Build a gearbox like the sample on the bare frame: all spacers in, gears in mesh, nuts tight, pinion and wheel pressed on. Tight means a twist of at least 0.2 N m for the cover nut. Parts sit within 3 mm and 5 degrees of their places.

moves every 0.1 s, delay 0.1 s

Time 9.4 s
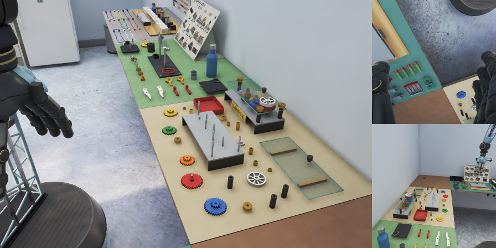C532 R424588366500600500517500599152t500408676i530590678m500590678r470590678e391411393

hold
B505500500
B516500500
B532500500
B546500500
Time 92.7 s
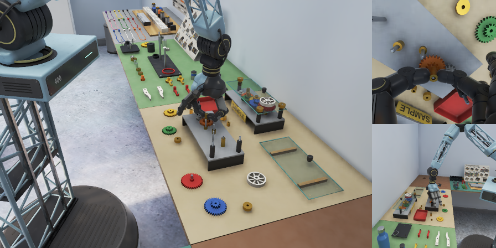C532 R517644492495600504418494556008t500482658i530597676m500513660r470597676e477475449

R500499500t500503498m500494497r500499500
Rt500501499m500498499
R500499500t500499500m500501500r500501500
Rr500501500
Rt500499500m500501500
Rt500499500
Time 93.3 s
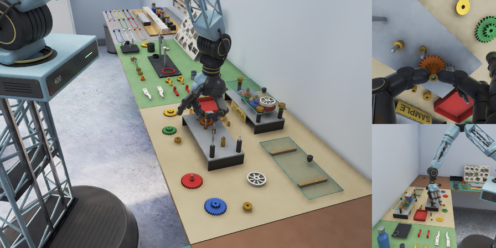C532 R517644492495600504418494556011t500481658i530597676m500515660r470597676e477475449

Rt500497500m500503500
Rt500494500i500509495m500506500r500509495
Rt500495500i500516491r500516491
Rt500498500i500516490m500503500r500516490
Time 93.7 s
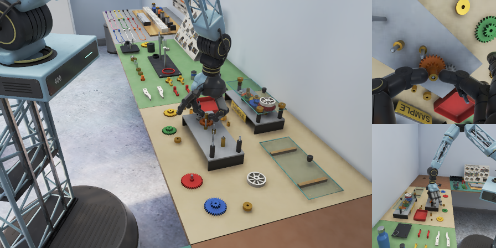C532 R517644492495600504418494556020t500476658i530605672m500520660r470605672e477475449

Ri500513491r500514490
R500494500t500501500r500511491
R499484500i500508494r500510492
R487479501500501500500t500498500m500503500r500507494
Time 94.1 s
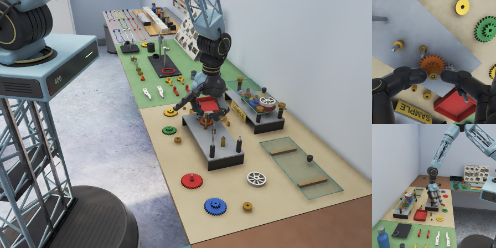C532 R517641492495600504418494556021t500476658i530616664m500521660r470620661e475473449

R466482502500502500500t500494500i500505496m500507500
R448492504500503500500t500493500i500506495m500507500r500502498
R439502506500504500500
R442514505500504500500
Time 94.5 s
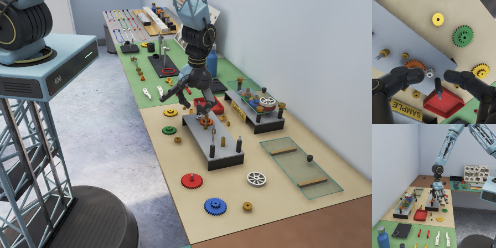C532 R499637494496600504420494560034t500471658i530623659m500527660r470624657e468464455

R453523504500504500500i500502498e506501532
R464528504500503500500e514511532
R476528502500502501500i500502498
R487525501i500503497
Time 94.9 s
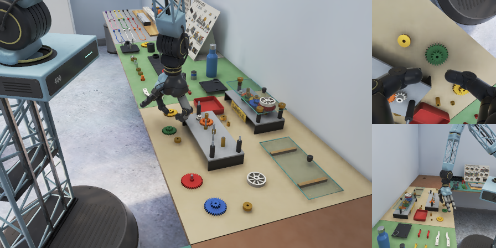C532 R483648495496600504423494563036t500469658i530622659m500528660r470624657e472466469

R497515500
hold
hold
hold
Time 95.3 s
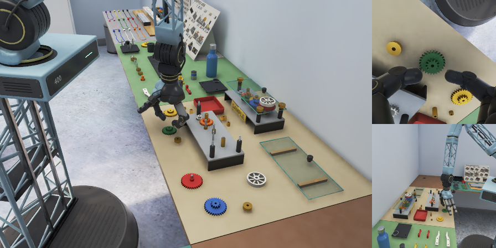C532 R482652495496600504423494563036t500469658i530622659m500528660r470624657e474469473

hold
hold
R499507500
R499514500499500500500
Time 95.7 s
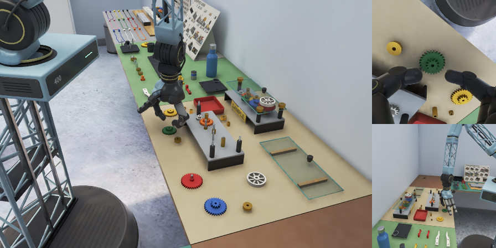C532 R482652495496600504423494563036t500469658i530622659m500528660r470624657e474469474

R500517501
R500514500t500502500i500503498m500498499
R500510499t500505500m500494499
R499507500t500505500m500495500
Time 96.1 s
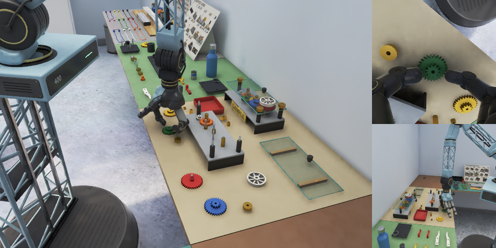C532 R482658495495600503423494564032t500471658i530623658m500526660r470624657e478474482

Rt500504500m500495500
Rt500503500m500495500
Rm500495500
Rt500503500m500495500
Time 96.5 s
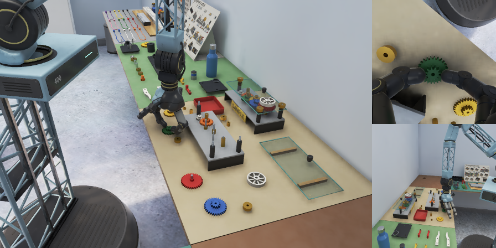C532 R482659495496600503423495563022t500475658i530625657m500520660r470624657e478475484

Rt500504500m500495500
Rt500500499i500499501m500498499r500500501
Rt500502498i500495504m500496497r500496503
Ri500493506r500494505
Rt500504499i500493506m500495498r500493506
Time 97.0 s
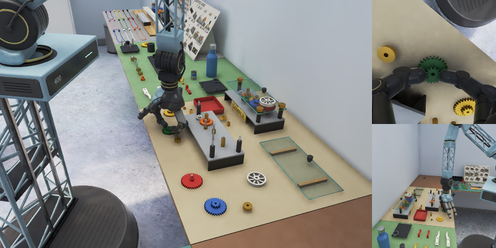C532 R482659495496600503423495563020t500476657i530621660m500518660r470621660e478475484

R500496500500501500500i500493505r500495504
R500490500500502500500i500493505r500494505
R501481499500506500500i500493505m500494498r500492505
R503472499500512500500t500504498i500494504m500493497r500492505
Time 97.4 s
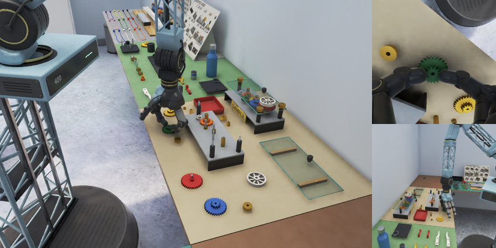C532 R482655495496600503425495566019t500476658i530612666m500518660r470614666e476472480

R508464497500521500500t500505498i500493504m500492497r500492505
R513460495501530500500t500506497i500493504m500491496r500494504
R519459492501538500500i500493504m500490496r500493504
R525462490501546500500t500507497i500493504m500489495r500492504
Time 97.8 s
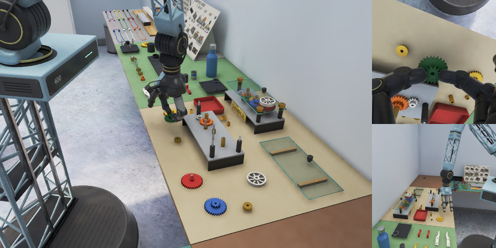C532 R487640493498600505456495590019t500476658i530604671m500518660r470605671e465460465

R531466489500552501500i500493504r500492504
R537474487500555501500
R542484485500555500500i500495502r500496502
R547497484501554500500
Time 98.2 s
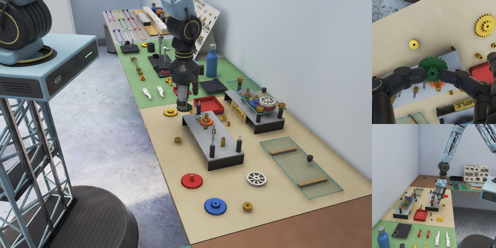C532 R501629488501600505530495595018t500476659i530597675m500517660r470597675e458454462

R546508484500549500500
R534518487500536500500i500499501m500490495r500498501
R519520493500521499500
R507513497500509499500
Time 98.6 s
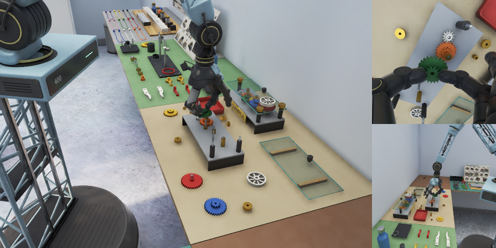C532 R515634483503600504575495566018t500476659i530595676m500517660r470595676e466461465

hold
hold
hold
hold
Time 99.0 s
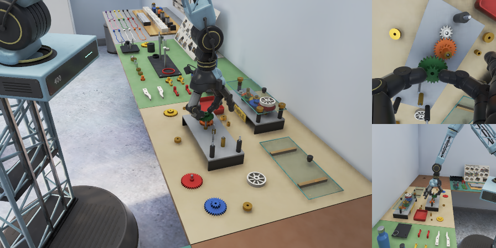C532 R516635483504600504576495564018t500476659i530595677m500517660r470595676e466461466

R501503501497502504500
R501506501495504507500
R501508502496504506500
R500508500
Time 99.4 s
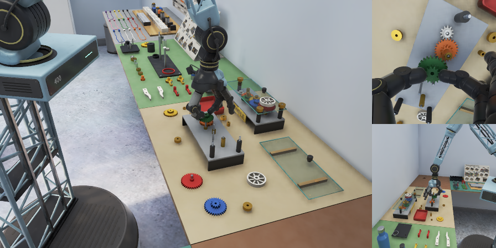C532 R516637483497600500579503561018t500476659i530595677m500517660r470595676e469464470

R500509499
R500513500
R500516500
R500514500
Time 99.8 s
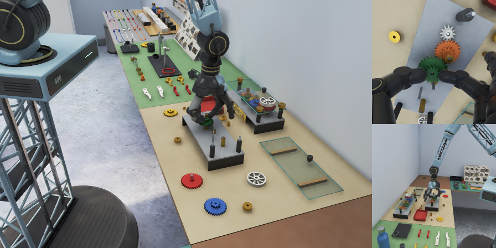C532 R516642483497600499579503561018t500476659i530595677m500517660r470595676e473467471

R500510500
R500506500
hold
hold
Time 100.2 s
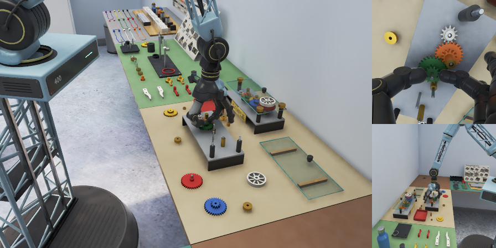C532 R516645483497600499579503561019t500476659i530595677m500517660r470595676e475469472

hold
Rt500504498m500495498
Rt500501500m500499500
R500499500t500499500m500501500
hold
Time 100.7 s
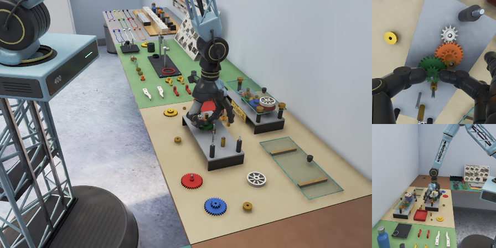C532 R516645483497600499579503561019t500476659i530595677m500518661r470595676e474469472

Rt500498500m500502500
Rt500497500i500510495m500505500r500510495
Rt500495499i500517491m500508499r500519489
Rt500495499i500519489m500508499r500520488
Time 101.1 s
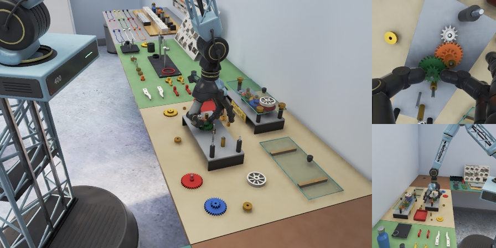C532 R516645483497600499579503561026t500473659i530603672m500522660r470604672e474469472

Ri500516489r500518488
Rt500499500i500512491r500512491
Ri500510492r500508494
R499495501500499500500r500504496
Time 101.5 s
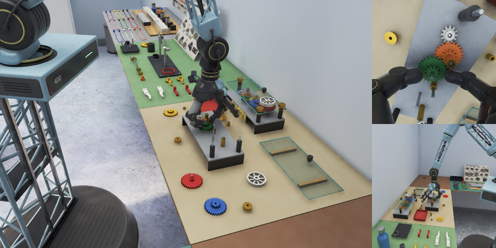C532 R516645483497600499579503561034t500470658i530621660m500527660r470622659e474469472

R499485502i500503497r500502498
R496474512501496499500t500505500m500497500
R492467527502491497500m500495500r500503497
R487470544503486496500t500505500
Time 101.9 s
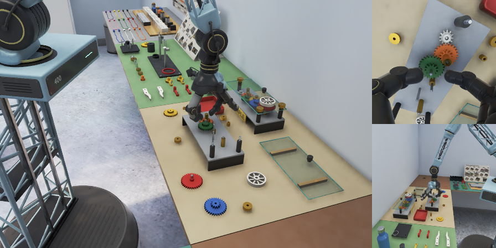C532 R515636488499600501575500566029t500473658i530621660m500525660r470620661e468462472

R483480556504484496500t500500499m500499500
R482495561504482496500t500502499i500501499m500496499r500502498
R482510561505481496500t500501500i500504496m500499500r500505496
R483524556505482496500t500499500i500504496m500498500r500504496
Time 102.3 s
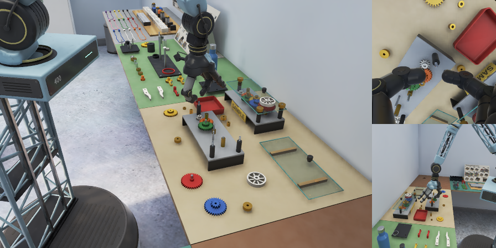C532 R508632512504600506556492582023t500475657i530620661m500522659r470620662e463459481

R487537546505485497500t500503499i500502498m500495498r500502498
R491541532504489498500t500501500i500503497m500500501r500505496
R495536516503493499500i500503497r500505496
R498523504i500503497
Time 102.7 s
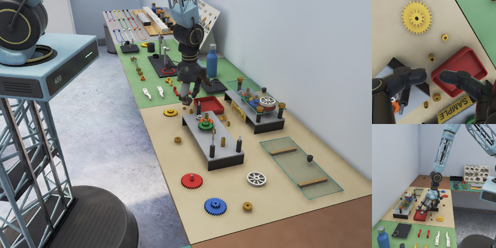C532 R504647526505599512542487590021t500476657i530618662m500521660r470622660e472469491

R500510500i500506494r500503497
R500503500m500501500
R500500500
hold
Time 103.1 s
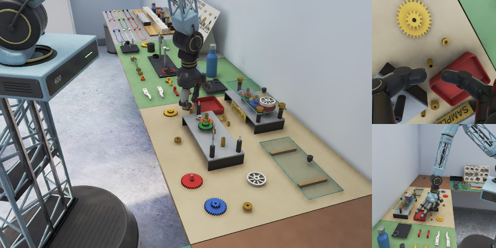C532 R503650526506599513541486590023t500476658i530619662m500522660r470625657e474471492

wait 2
R500506500
R500513500
R500517500
R500515499t500502500m500498500
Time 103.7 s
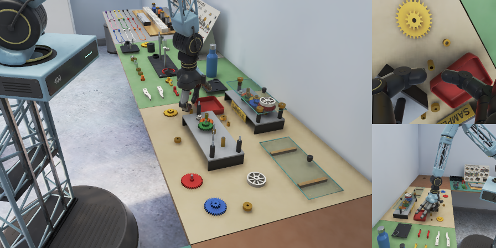C532 R504653526506599513541486590023t500476658i530619662m500522660r470625657e476475493

R500510499t500505500m500495500
R500506500m500495500
Rt500504500m500495500
R500501500t500503500m500495500
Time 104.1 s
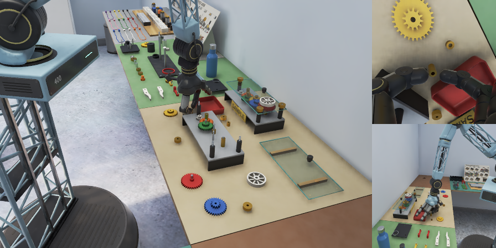C532 R504657526506599513541486590015t500480658i530619662m500518660r470625657e478477495

Rt500503500m500495500
Rt500503500m500495500
Rt500499500m500498499
Rt500501498i500504497m500496497r500497503
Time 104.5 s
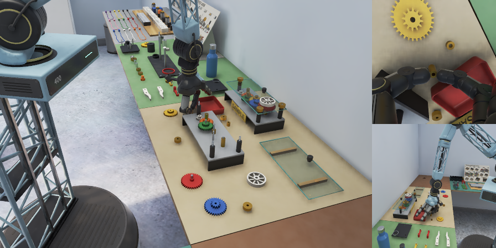C532 R504657526506599513541486590009t500482658i530619662m500514661r470625657e478477495

Ri500501499r500493506
Rt500504498i500498501m500495498r500493506
Ri500496503m500496499r500494505
R500497500t500503499i500493505r500494505
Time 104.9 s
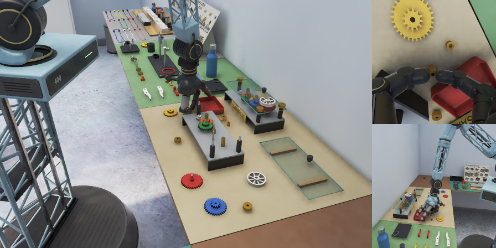C532 R504657526506599513541486590008t500482657i530618662m500512659r470619662e478477495

R500491500i500492506r500495504
R500482498t500503499r500497502
R501472495500502500500t500504499i500494504m500495498
R503463488500503500500t500504498i500495503m500494497r500498502
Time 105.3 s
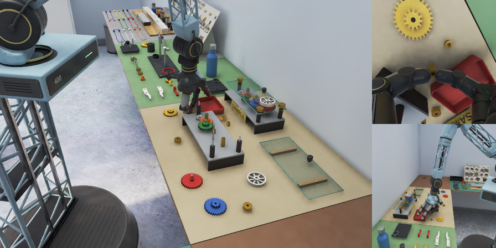C532 R504652526506599513541486590006t500483657i530611668m500512660r470613667e474472492

R506458479500505500500t500505498i500494503m500493497r500494504
R510456468500506500500i500493504r500492505
R512458457500508501500i500492504
R515463448500509501500i500492504m500492496r500494503
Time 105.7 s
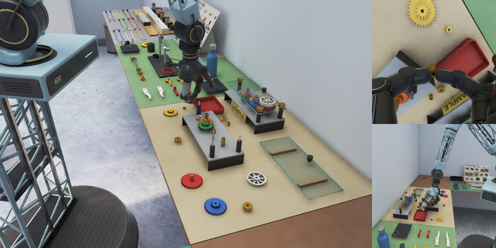C532 R507635516507599512548486587006t500483658i530603672m500512660r470607670e464459477

R517471442501510501500i500494503r500494503
R519481438501511500500t500505497i500496502r500494503
R520490434500511500500i500497501r500494503
R519499433500509501500r500494503
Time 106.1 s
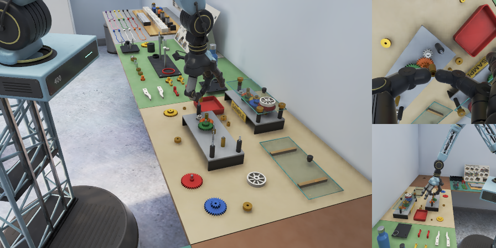C532 R514624492509599512560485579006t500483658i530596676m500512660r470600674e458455457

R518510436500508501500
R516519444500507500500
R511523464500505500500
R506520481499503500500
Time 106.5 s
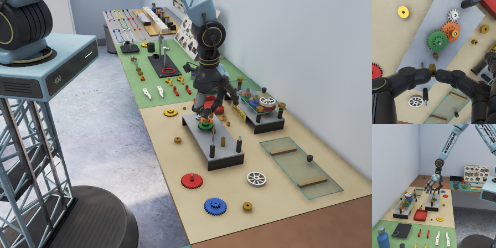C532 R521629468509599511568486572006t500483658i530594676m500512660r470596676e461461443

R502512493
hold
hold
hold
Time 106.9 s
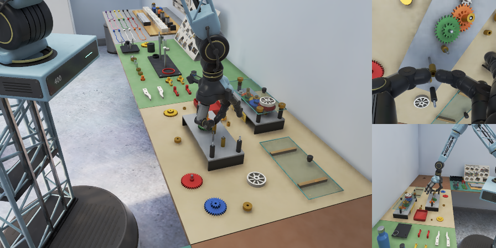C532 R522633465509599510569486571006t500483658i530594676m500512660r470595676e463462443

hold
R500500501
hold
hold
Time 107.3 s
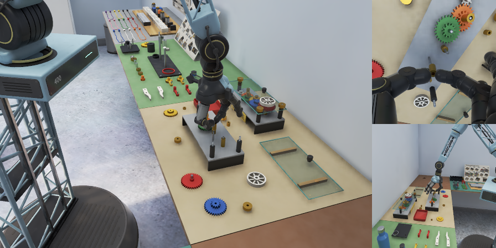C532 R522633465509599510569486571006t500483658i530594676m500512660r470595676e464462443

hold
R499500500497500501500
R499500500494500502500
R500501501495500502500
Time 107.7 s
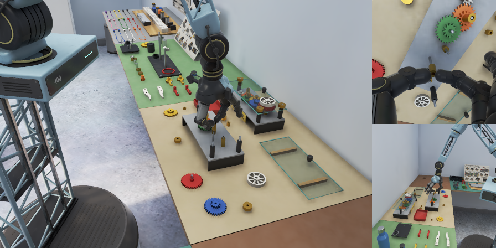C532 R522633465508599507569490571006t500483658i530594676m500512660r470595676e464462448

R500503500
R499506498
R499507500
R500509502
